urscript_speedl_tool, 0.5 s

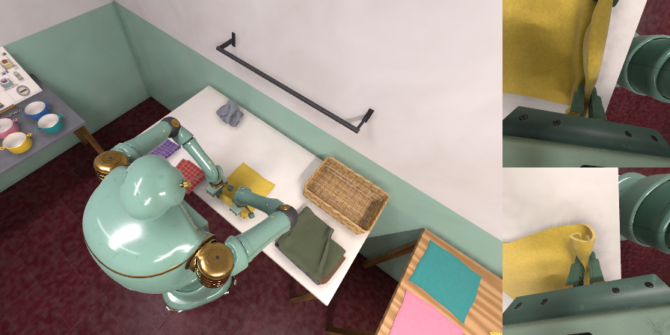R 6 1246 480, -8 99 7, -64 0 -77, 11. L -104 1245 564, 7 99 -8, -64 -1 -77, 9. Base. Camera 1288, 5 86 51, 100 -6 0

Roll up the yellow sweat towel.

speedl(in_tool([0.002, 0.046, 0.017, -0.04, 0.00, 0.00]), a=5) # right
rq_move(242) # right
speedl(in_tool([-0.001, 0.046, 0.019, -0.05, 0.00, -0.01]), a=5) # left
rq_move(245) # left
set_base([0.000, 0.000, 0.000])
